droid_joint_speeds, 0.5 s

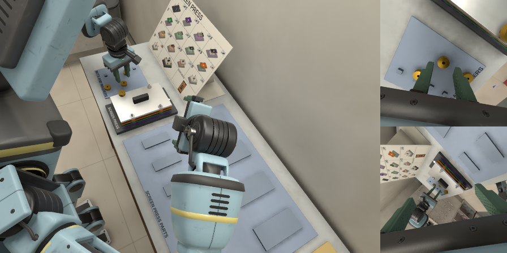R joints 132 71 -80 116 -57 69 90, 459 -225 1100, 20 66 -73, -60 -50 -62, 110. L joints 126 44 -99 113 93 -84 -10, 467 188 899, 0 0 -100, -98 -19 0, 37. Torso joints 379. Base. Camera 219 -501 1631, 39 39 -83, 81 -58 10

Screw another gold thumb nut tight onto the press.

[-0.01, 0.00, 0.00, 0.00, 0.00, -0.01, 0.00, 0.00, -0.10, -0.01, -0.09, -0.01, -0.13, 0.12, 0.03, 0.67, 0.003, 0.000, 0.000, 0.000]
